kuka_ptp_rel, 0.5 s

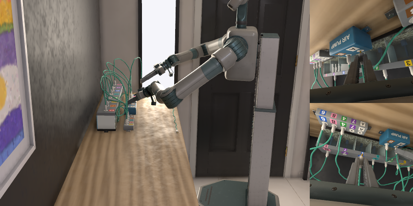R joints 61 55 -80 114 22 -41 58, 716 -215 183, 78 35 -53, -41 91 0, 12. L joints 51 24 -77 95 4 -53 65, 751 3 80, 79 -30 -53, 36 93 0, 12. Torso joints 781. Base. Camera 13 2380 827, 22 -93 -29, -97 -23 1

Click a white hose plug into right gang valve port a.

R: PTP_REL {A1 0.04, A2 -0.06, A3 -0.03, A4 -0.14, A5 0.08, A6 0.06, A7 -0.06}
R: GRIP(0.0)
L: PTP_REL {A1 0.13, A2 -0.25, A3 0.07, A4 -0.26, A5 0.67, A6 -0.47, A7 -0.09}
L: GRIP(0.0)
